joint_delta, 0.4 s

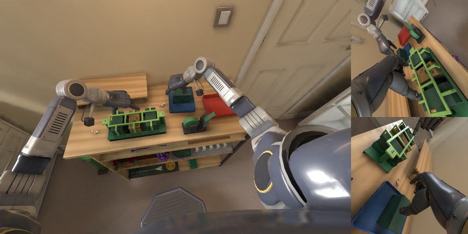R joints 36 54 -59 63 73 -67 -77, 620 -169 128, 32 -5 -95, 16 99 1, 55, tips 15 -1 124, 15 94 125, 6 44 74, -10 40 66, -21 39 59. L joints 37 53 -64 83 75 -75 -67, 535 90 172, 29 -2 -96, 5 100 0, 65, tips 15 9 124, 15 -99 126, 7 -43 74, -10 -40 66, -21 -39 59. Torso joints 645. Base. Head -16 56. Camera 103 -20 694, 53 -15 -83, -27 -96 0

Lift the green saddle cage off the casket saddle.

R500506503494511487472501t500500500i500499500m500500500r500500500l500500500 L481477487482490520454501t500500500i500497499m500500499r500500500l500500500
